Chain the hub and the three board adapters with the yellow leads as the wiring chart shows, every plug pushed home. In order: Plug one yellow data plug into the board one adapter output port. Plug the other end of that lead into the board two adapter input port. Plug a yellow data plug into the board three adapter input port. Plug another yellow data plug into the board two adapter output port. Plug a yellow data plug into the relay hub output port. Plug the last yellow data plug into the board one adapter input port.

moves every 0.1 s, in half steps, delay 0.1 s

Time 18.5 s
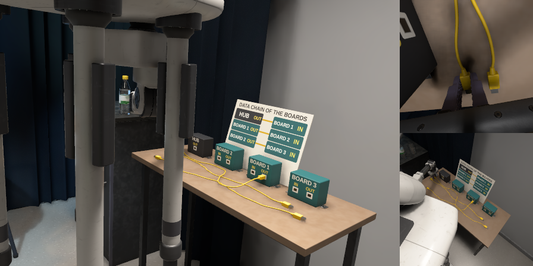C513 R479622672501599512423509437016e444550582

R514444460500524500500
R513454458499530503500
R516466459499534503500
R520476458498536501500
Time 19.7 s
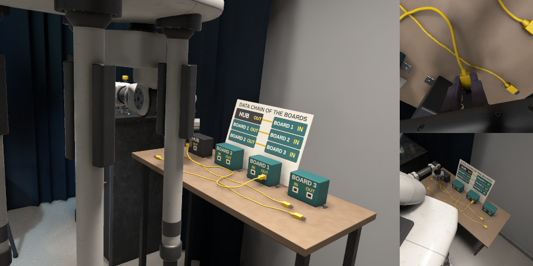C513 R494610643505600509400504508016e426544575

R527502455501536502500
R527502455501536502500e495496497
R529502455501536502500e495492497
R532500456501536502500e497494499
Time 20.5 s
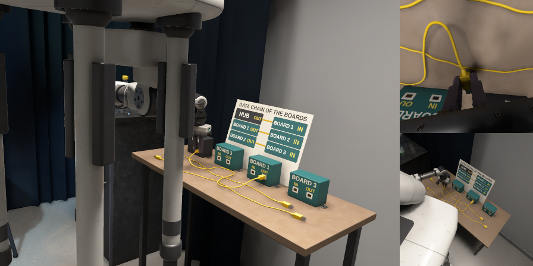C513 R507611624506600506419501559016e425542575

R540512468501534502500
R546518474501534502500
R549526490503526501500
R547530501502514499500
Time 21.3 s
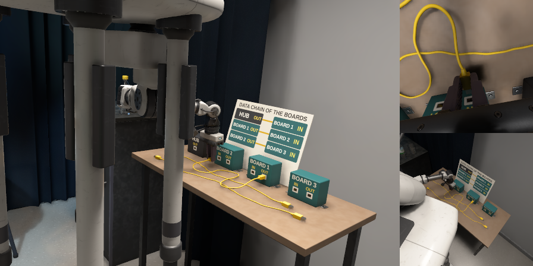C513 R520617619506600506437499578016e435546579

hold
R507500502
R512500504
R515500506e515496506
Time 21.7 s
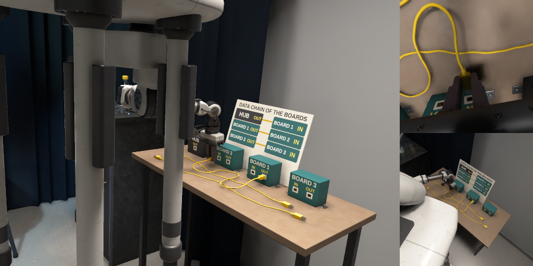C513 R522617620506600506437499578016e436546580

R511500507e515496506
R509500508e512498504
R511500507e512502504
R511500507e512500504
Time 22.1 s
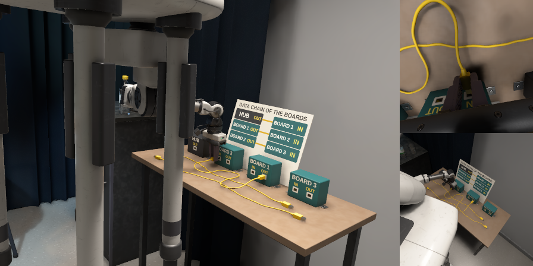C513 R524617621506600506437499578016e439546581

R509500508e512500504
R512500511e512498504
R516500511
R516500511
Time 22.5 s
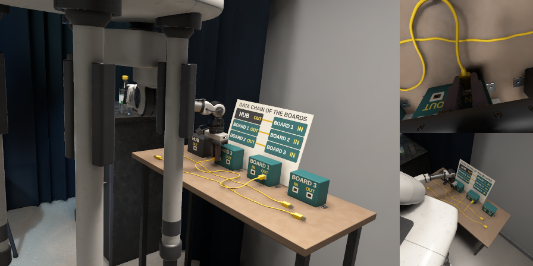C513 R526617623505600505437499578016e441545582

R517500513
R514500512
hold
hold
R503500503
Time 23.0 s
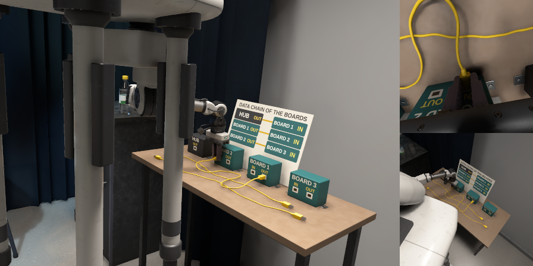C513 R527617623505600505437499578016e443546582

R497500499
R497500497
hold
hold
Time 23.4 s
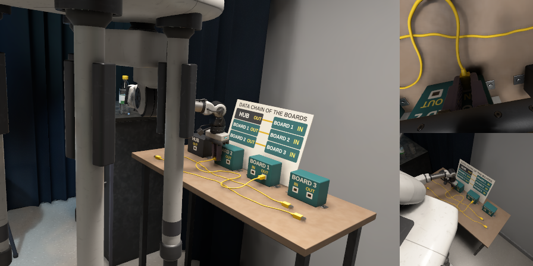C513 R527617623506600506437499578016e442546582

R497500497500500500515
hold
R497500497498500501500
hold
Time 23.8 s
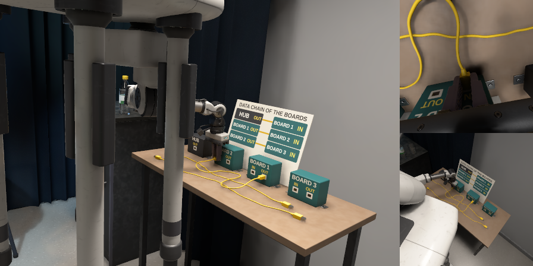C513 R527617623506600506437499578030e441546582

hold
R500500500
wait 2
R489472485
R479448467500504500500
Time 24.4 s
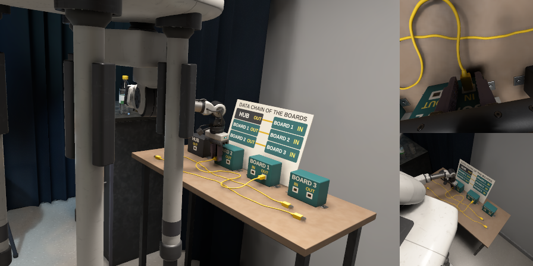C513 R526615622506600505437500578031e440545581

R486454439501514497500e458472487
R504478417501524497500
R522496413501532497500
R534504419501538497500
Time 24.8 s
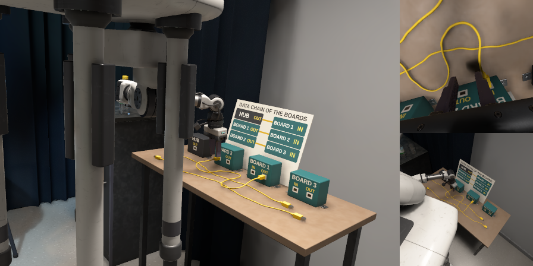C513 R526609606509599506451499587031e433542579

R544506422501538497500e517504507
R550504427501538496500e527504510
R552504428501538496500e533506512
R552504428499538496500e536504513
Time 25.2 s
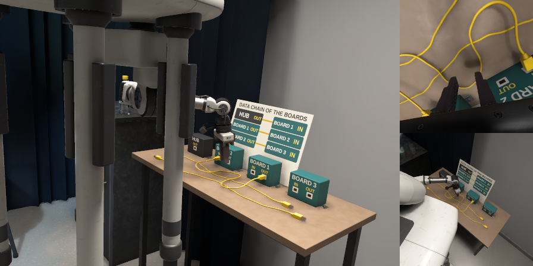C513 R536610590513599504478499597031e438543581

R553502430499538496500
R551502431501538496500
R552502428501538496500
R552502428499538496500
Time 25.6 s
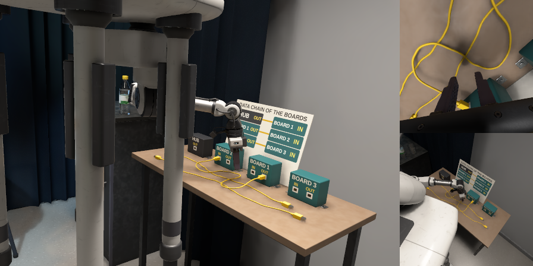C513 R547610574516599500507499600031e448545584

R553502430499536496500e554506512
R551502431499536496500e558502510
R550500429499538496500e559506508
R552500428498538494500e563508505
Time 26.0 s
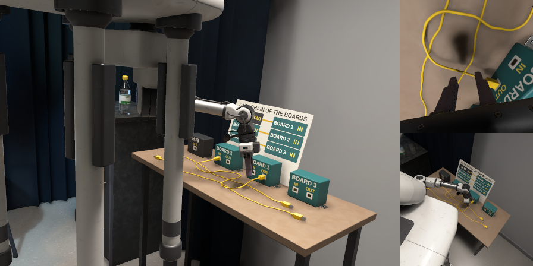C513 R559611559517598494534500594031e461546586

R552502428498538494500e564510502
R550504429497538497500e570508500
R550502429497536497500
R552500428497536497500
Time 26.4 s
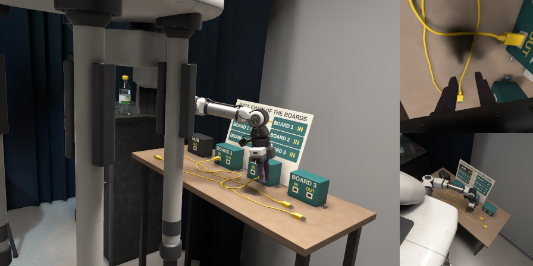C513 R570611543517598487560500580031e476548586

R553502426497536497500
R553502424497534497500
R549502431499524496500e571500485
R543502444499514498500
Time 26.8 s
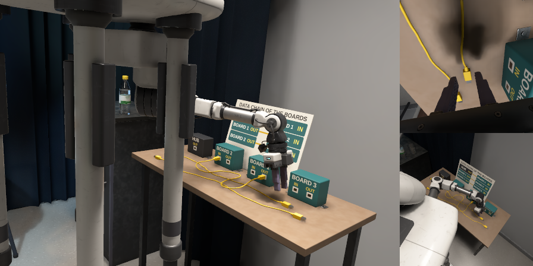C513 R581612527515597481577500564031e493549583

R525500467
hold
hold
hold
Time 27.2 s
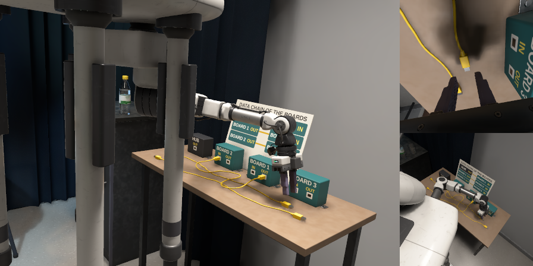C513 R584612523515597481579500562031e498549581

R497520505
R492540509
R492548509499498498500
R496546508
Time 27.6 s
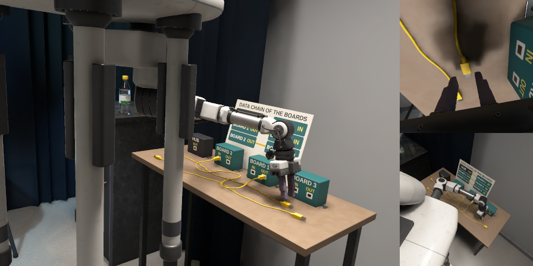C513 R583619524516597481578500562031e496553581

R499536503
R500524500
R500512500
hold
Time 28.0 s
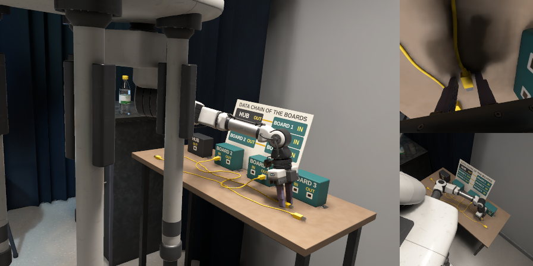C513 R583624524516597480578500563031e495557581

R500502500500500500469
hold
hold
hold
hold
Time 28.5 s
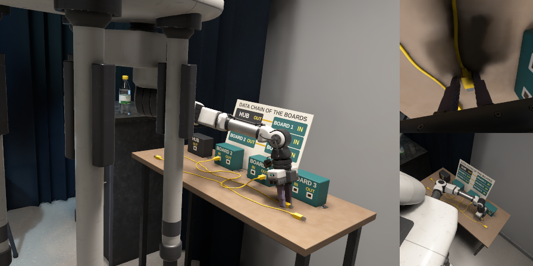C513 R583624524516597480578500563016e495557581

hold
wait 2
R499488504500492500500
R498478507500482500500e494482506
R499478504500474500500e494484506
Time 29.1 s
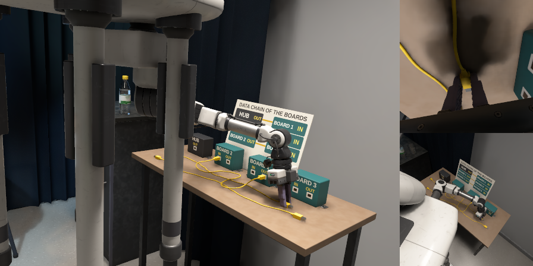C513 R583623525517597481575500566016e494555581

R499486504500466500500
R502490506500462500500
R502490506500462500500
R500492506500464500500
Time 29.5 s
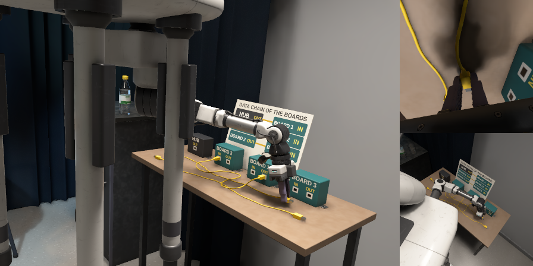C513 R583619526521597486556500583016e493555582

R500492506500464500500
R502492508500464500500
R502494508500462500500
R503494510500462500500e502502499
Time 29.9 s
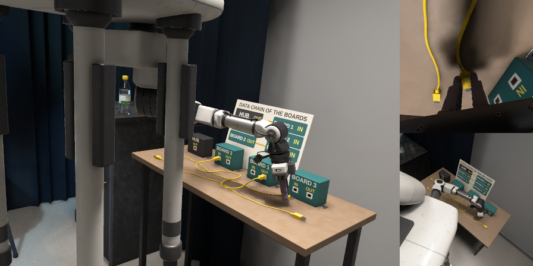C513 R583618528524597493531499595016e493557581

R503494510500464500500e504500499
R504496511500464500500e506500498
R504498511500462500500
R504498511500462500500
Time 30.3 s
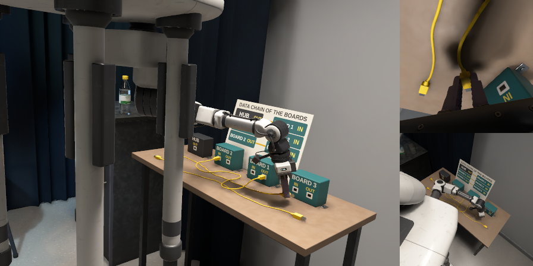C513 R584617530526597500503499600016e494557581

R503498510500464500500
R504500511500464500500
R504500511500462500500
R504500511500462500500
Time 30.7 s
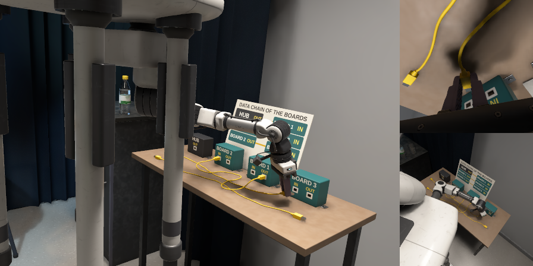C513 R585616532525597507475499597016e495560580

R503500510500462500500e513506494
R502502512500462500500e513504494
R502502512500464500500
R506502513500472500500
